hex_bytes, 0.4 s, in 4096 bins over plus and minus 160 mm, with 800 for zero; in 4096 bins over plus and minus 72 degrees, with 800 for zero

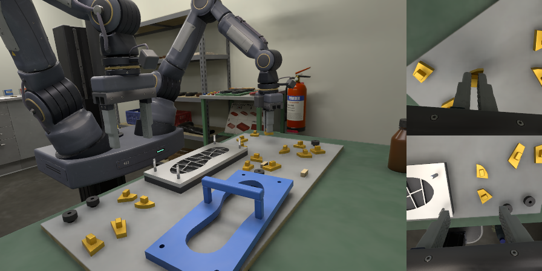R -151 121 483, 0 100 0, -62 0 -79, 68. L 211 207 833, 0 100 0, 21 0 -98, 9. Base. Camera 266, -2 25 97, 100 6 0

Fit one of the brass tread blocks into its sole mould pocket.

97B8B4A2B801806790D943A9A7864E7FB804AB5FFF800800800
